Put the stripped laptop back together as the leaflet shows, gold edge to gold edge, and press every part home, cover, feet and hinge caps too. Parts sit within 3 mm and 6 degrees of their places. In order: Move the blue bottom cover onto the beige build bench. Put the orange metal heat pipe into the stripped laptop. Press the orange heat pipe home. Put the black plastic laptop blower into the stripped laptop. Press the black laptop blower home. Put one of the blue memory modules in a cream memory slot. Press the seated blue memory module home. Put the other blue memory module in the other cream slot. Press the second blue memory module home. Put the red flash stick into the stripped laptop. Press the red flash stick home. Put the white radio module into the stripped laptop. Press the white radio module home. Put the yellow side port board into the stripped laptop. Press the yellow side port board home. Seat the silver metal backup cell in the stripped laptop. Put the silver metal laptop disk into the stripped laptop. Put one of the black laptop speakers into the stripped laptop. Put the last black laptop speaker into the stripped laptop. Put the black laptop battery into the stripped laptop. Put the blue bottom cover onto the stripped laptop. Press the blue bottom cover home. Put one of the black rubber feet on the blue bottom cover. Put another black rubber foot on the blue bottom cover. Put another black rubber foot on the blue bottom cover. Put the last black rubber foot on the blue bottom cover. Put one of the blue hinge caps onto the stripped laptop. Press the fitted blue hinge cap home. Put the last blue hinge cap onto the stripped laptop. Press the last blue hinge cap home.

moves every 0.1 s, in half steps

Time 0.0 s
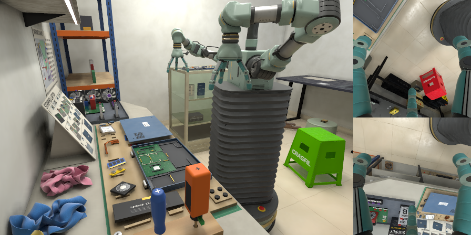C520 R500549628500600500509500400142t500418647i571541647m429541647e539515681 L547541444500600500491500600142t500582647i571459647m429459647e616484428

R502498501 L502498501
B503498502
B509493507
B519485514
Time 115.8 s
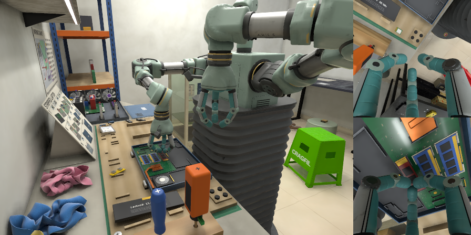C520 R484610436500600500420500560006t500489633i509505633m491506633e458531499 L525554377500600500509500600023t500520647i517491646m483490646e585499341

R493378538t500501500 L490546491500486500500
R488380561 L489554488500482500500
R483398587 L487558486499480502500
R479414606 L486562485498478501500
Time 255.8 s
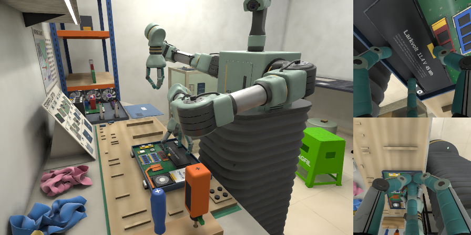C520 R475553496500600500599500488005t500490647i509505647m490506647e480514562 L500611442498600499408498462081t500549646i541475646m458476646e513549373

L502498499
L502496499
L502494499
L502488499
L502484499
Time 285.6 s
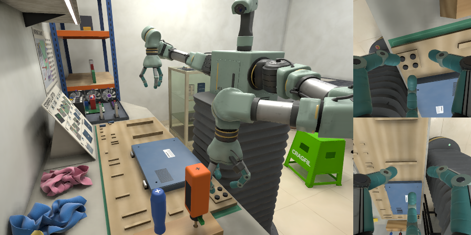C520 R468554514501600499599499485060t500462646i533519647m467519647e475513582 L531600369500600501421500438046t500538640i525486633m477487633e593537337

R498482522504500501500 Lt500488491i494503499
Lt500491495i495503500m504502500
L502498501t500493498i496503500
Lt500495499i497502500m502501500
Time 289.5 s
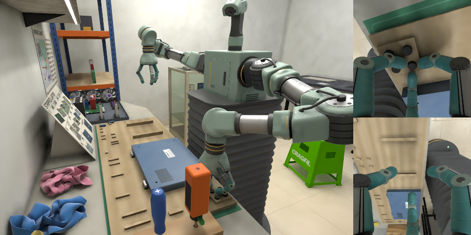C520 R462552529500600500599500486060t500462646i533519647m467519647e470511596 L527617382500600500421500439022t500518633i517491633m483491632e588543351

Lt500495500i496502500m504502500
Lt500496500i496502500m504502500
Lt500496500i496502500m504502500
Lt500501500i496502500m504502500
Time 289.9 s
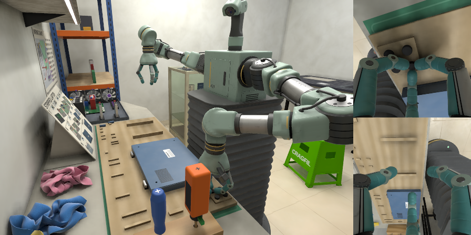C520 R462552529500600500599500486060t500462646i533519647m467519647e470511596 L527617382500600500421500439012t500513633i512493633m488493633e588543351

Li500500499m504502500
Lt500498498i498502498m502501498
Lt500495497i495503496m504502496
Lt500495498
hold
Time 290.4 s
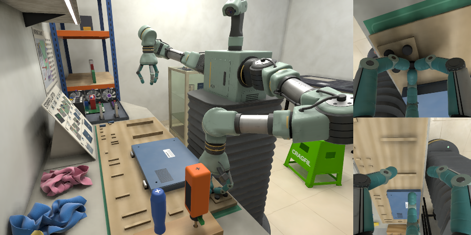C520 R462552529500600500599500486060t500462646i533519647m467519647e470511596 L527617382500600500421500439010t500513632i512493633m490494632e589543352

hold
Li494504496m505503497
Lm504502497
hold
Li493504496m505503497
Li494504496m504502498
Lt500495497i493504495m505503497
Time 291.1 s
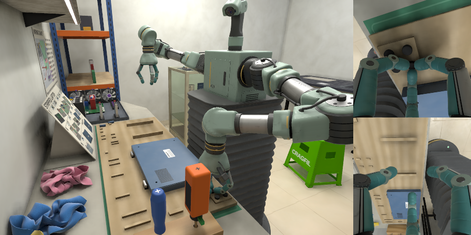C520 R462552529500600500599500486060t500462646i533519647m467519647e470511596 L527617382500600500421500439010t500513633i512493633m490494632e589543351

L502486501i492505494m506503496
L502464501t500494496
L493436508t500495497i493504495m505502497
L479416521i494504496
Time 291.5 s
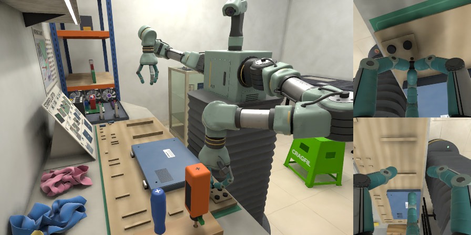C520 R462552529500600500599500486060t500462646i533519647m467519647e470511596 L526610382500600500421500439010t500513633i511493633m490494632e589541351

L456424543500504500500m504502497
L433450566500508500500
L415478583500510500500m505502497
L406494591500510500500e350516523
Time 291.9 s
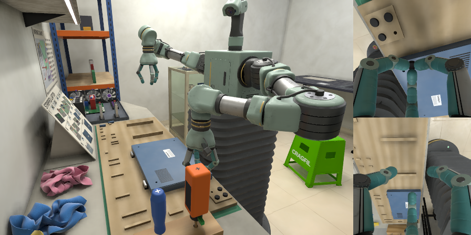C520 R462552529500600500599500486060t500462646i533519647m467519647e470511596 L515602393500600500418500442010t500513633i511493633m490494632e574541351

L403496595500510500500e346514534
L403498595500512500500e352512542
L405498595500512500500e358510552
L405498595500512500500
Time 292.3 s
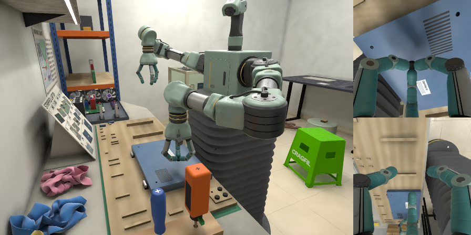C520 R462552529500600500599500486060t500462646i533519647m467519647e470511596 L500603408501600500415500447010t500513633i511493633m490494632e549543358

L405496595499510502500
L405498595499510502500
L403498595501510502500
L404498593502512501500
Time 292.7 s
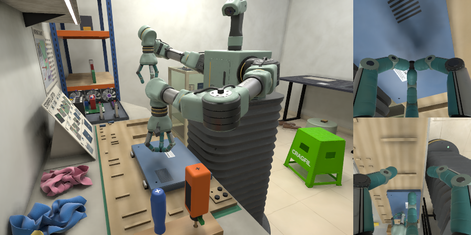C520 R462552529500600500599500486060t500462646i533519647m467519647e470511596 L481603426500600500412500453010t500513633i511493633m490494632e528544370

L406498593502512501500
L406498593499512502500
L408500592499510502500
L410504588499510502500
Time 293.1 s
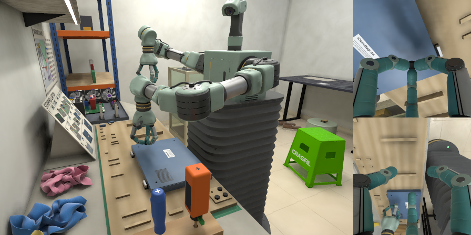C520 R462552529500600500599500486060t500462646i533519647m467519647e470511596 L466603440501600500409501459010t500513633i511493633m490494632e511543386

L427518572i493504495
L453534547t500495497i492504494
L479538521501502502500t500494496m506503496
Li491505494
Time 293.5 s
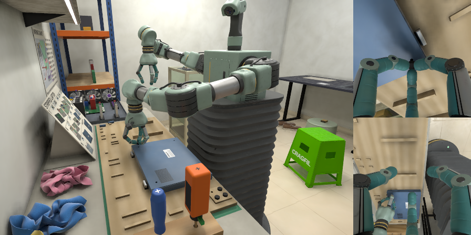C520 R461552529500600500599500486060t500462646i533519647m467519647e470511596 L456608450501600500408500462009t500512632i511492633m490494633e504545398

Lt500495497i492505495m505502497
Lt500496498i494504496m504502498
Li494504495
hold
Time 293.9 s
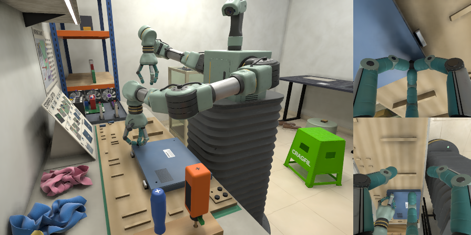C520 R462552529500600500599500486060t500462646i533519647m467519647e470511596 L456609450500600500408500462009t500512633i511493633m489494633e504546398

Lt500496497
hold
L503498497
hold
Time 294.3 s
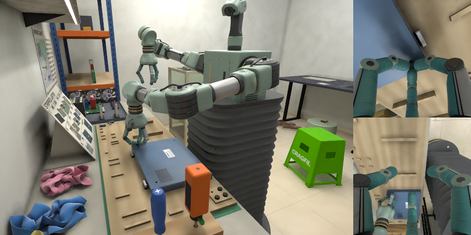C520 R462552529500600500599500486060t500462646i533519647m467519647e470511596 L456609450500600500408500462009t500512633i511493632m489494633e504546398

L503498497
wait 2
L504500499
L505502497500498500500i494504496m505501497
L505506497
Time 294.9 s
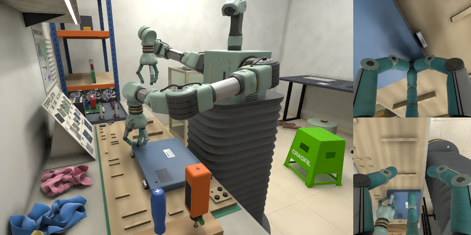C520 R462552529500600500599500486060t500462646i533519647m467519647e470511596 L456609450500600500408500462009t500512633i511493633m489494633e504547398

L504506499
L504506499
L502504499
L502504499i493504495m506502496
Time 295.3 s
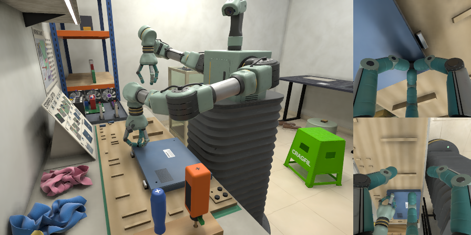C520 R462552529500600500599500486060t500462646i533519647m467519647e470511596 L456610450500600500408500461009t500512632i511493633m490493633e504547398

L502506499t500495497m506503496
L502508499t500495496i492505494m507503495
L502498499
Li492505495m507503496
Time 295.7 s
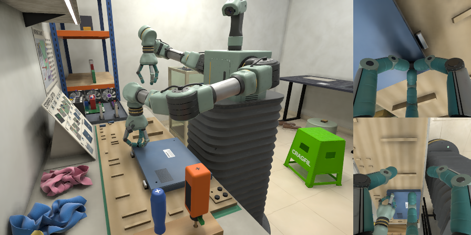C520 R462552529500600500599500486060t500462646i533519647m467519647e470511596 L456610450500600500408500461010t500512632i511492632m489493633e504547398

hold
hold
hold
hold
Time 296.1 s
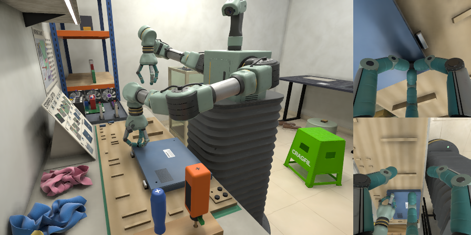C520 R462552529500600500599500486060t500462646i533519647m467519647e470511596 L456610450500600500408500461010t500512632i511492632m490493633e504547398

hold
L502500499
hold
L504502499
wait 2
L502504499
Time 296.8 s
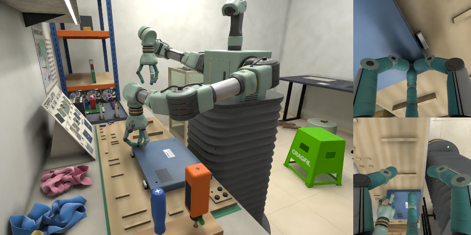C520 R462552529500600500599500486060t500462646i533519647m467519647e470511596 L456610450500600500408500461010t500512632i511492632m490493633e504547398

L502502499
L504500499
L502500501
L502498501
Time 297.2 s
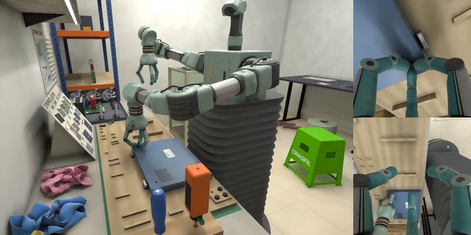C520 R462552529500600500599500486060t500462646i533519647m467519647e470511596 L456610450500600500408500461010t500512632i511492632m490493633e504547398

L506496500
L506498500
L504496499
L502494499
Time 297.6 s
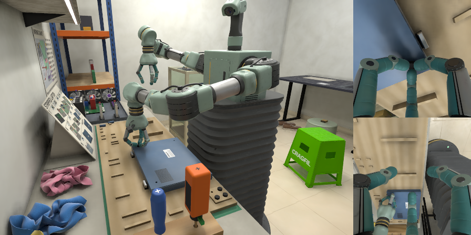C520 R462552529500600500599500486060t500462646i533519647m467519647e470511596 L456610450500600500408500461009t500512632i511492633m490493633e504547398

L503496497
L503500497
L502504499
L502506499
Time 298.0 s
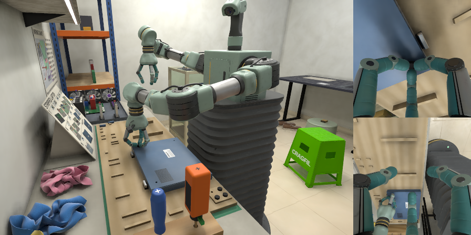C520 R462552529500600500599500486060t500462646i533519647m467519647e470511596 L456610449500600500408500461009t500512632i511492633m490493633e504547398

Lt500495497i491505494m508503495
hold
L501504498m507503495
L499500498
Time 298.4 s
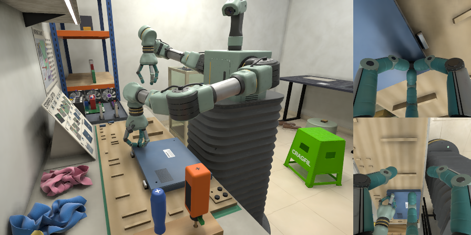C520 R462552529500600500599500486060t500462646i533519647m467519647e470511596 L456610449500600500408500461010t500512632i511492632m490493633e504547398

hold
hold
L498498501
hold
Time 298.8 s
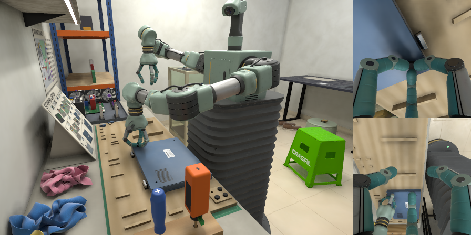C520 R462552529500600500599500486060t500462646i533519647m467519647e470511596 L456610449500600500408500461010t500512632i511492632m490493633e504547398

L498496501
L501496502
L506498502
L506500502
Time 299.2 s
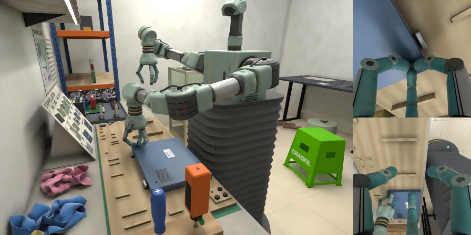C520 R461552529500600500599500486060t500462646i533519647m467519647e470511596 L456610450500600500408500461009t500512632i511492633m490493633e504547399

L506502500
L504504499t500496498
L504506499t500497498i493504495m506502496
L502504499m506503496
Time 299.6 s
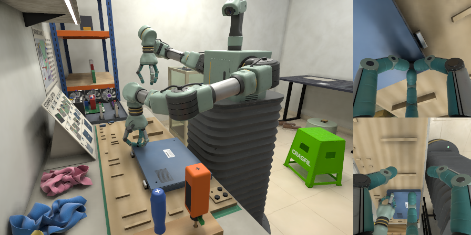C520 R462552529500600500599500486060t500462646i533519647m467519647e470511596 L456611450500600500408500461010t500512632i511492632m490493632e504547398

L503504497t500496498i491504494m507503496
L504500499
L506500500
hold
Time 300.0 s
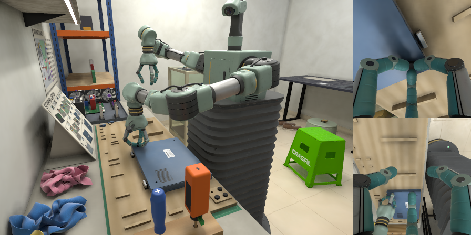C520 R461552529500600500599500486060t500462646i533519647m467519647e470511596 L456611450500600500408500461009t500512632i511492632m489493633e504547398

L504502499i492504494m508504495
Lt500497498i493504495m507503495
L502502499t500498499i494503496m506502497
L502502499m506502496
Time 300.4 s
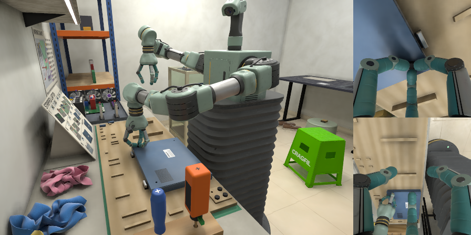C520 R462552529500600500599500486060t500462646i533519647m467519647e470511596 L456611450500600500408500461009t500512632i511492632m489493633e504548398

Lt500497498i493504495m507503495
L502504499t500496497i492504494m508503495
Li491504494
L504504499m507503496
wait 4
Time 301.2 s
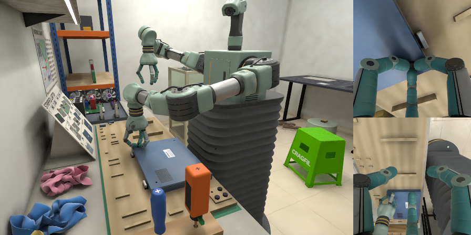C520 R462552529500600500599500486060t500462646i533519647m467519647e470511596 L456611450500600500408500461010t500512632i511493632m489493632e504548398

hold
L502498499
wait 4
Lt500496498i493503495m506502497
Lt500498499i497501498m503501499
Lt500501500i501500500m499500500
Lt500502500i502499500m498499500
Lt500503500i503498500m497498500
Lt500503500i502499500
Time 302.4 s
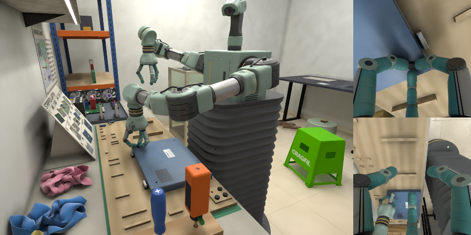C520 R462552529500600500599500486060t500462646i533519647m467519647e470511596 L456612450500600500408500461013t500514632i512492632m488493632e504548399

hold
Li501500500m499500500
hold
L502494501
L502490499
L502484499
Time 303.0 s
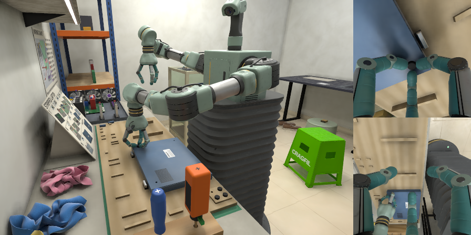C520 R462552529500600500599500486060t500462646i533519647m467519647e470511596 L456611450500600500408500461017t500516632i514491632m486492632e504548399

L502480499
hold
L502488501
hold
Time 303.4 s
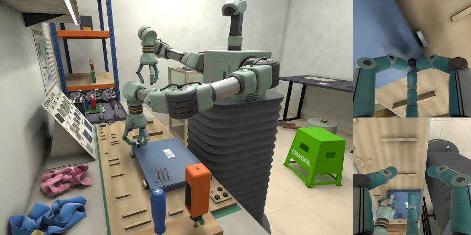C520 R462552529500600500599500486060t500462646i533519647m467519647e470511596 L456609450500600500408500461017t500516632i514491632m486492632e504546398

hold
hold
L508478494t500503500i502499500m498499500
L517460484t500504500i503499500m497498500
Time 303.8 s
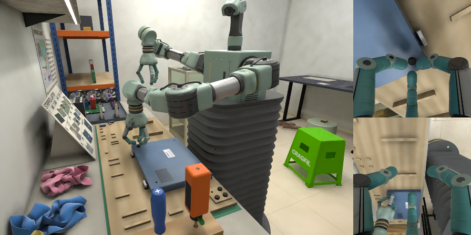C520 R461552529500600500599500486060t500462646i533519647m467519647e470511596 L456607450500600500408500461019t500518632i515491632m485491632e504546398

L541456460500496500500
L567468436500494500500m498499500
L585482417500492500500
L593490411500490500500
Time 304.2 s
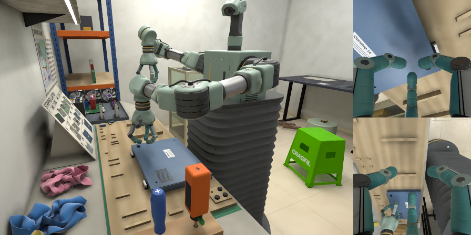C520 R462552529500600500599500486060t500462646i533519647m467519647e470511596 L467602439499600500409499458024t500520632i517490632m483490632e511542387

L595496409500490500500
L595498409501490498500
L595498409501490498500
L595498409501490498500
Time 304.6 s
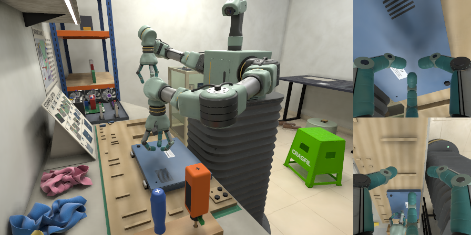C520 R462552529500600500599500486060t500462646i533519647m467519647e470511596 L483602424499600500412500453024t500520632i517490632m483490633e526542371

L595498409500490500500
L595498409500490500500
L595496409500492500500
L595496409501492498500
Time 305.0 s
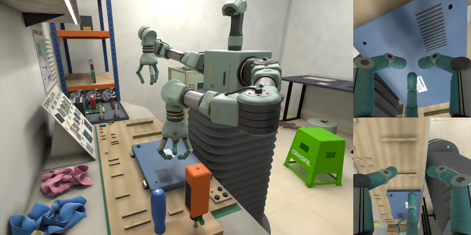C520 R462552529500600500599500486060t500462646i533519647m467519647e470511596 L499602408499600500415499448024t500520632i517490632m483490633e546541359

L595496409501492498500
L594498409499490498500
L593498411498490499500
L593498411500490500500
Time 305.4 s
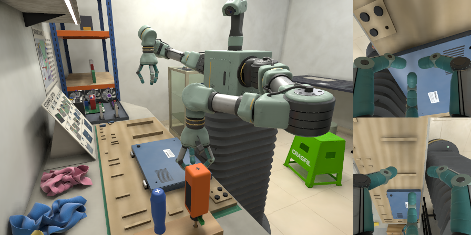C520 R462552529500600500599500486060t500462646i533519647m467519647e470511596 L515602392499600500418500443024t500520632i517490632m483490633e569539352

L592496412500490500500
L589496418500490500500
L574496432
L554498449498494499500
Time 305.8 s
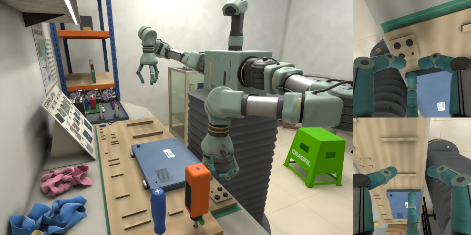C520 R462552529500600500599500486060t500462646i533519647m467519647e470511596 L528602380499600501421500439024t500520632i517490632m483490633e592536351

L532498470
hold
hold
hold
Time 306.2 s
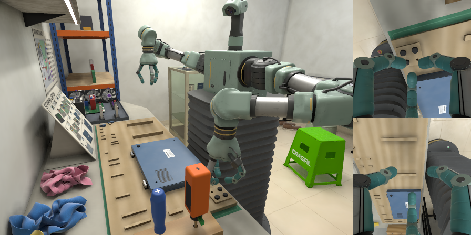C520 R462552529500600500599500486060t500462646i533519647m467519647e470511596 L531602375499600500422499438024t500520632i517490632m483490633e598535352

hold
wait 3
L501498504
hold
hold
